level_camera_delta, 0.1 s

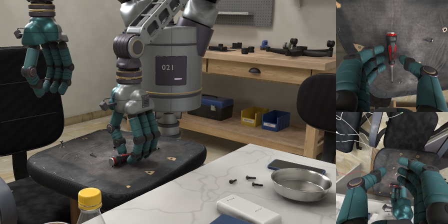R -408 262 1353, 0 100 0, 41 0 91, 39, tips 0 -35 231, 37 32 234, 0 32 234, -37 32 234. L -120 463 1289, 1 100 -1, -76 1 65, 47, tips 0 39 232, 37 -38 235, 0 -36 235, -37 -36 235. Camera 461, 0 25 97, 100 -1 0

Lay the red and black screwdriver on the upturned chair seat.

R500500500500500500499t500500500i500500500m500500500r500500500 L500484499500500500501t500501501i500501499m500500500r500500500
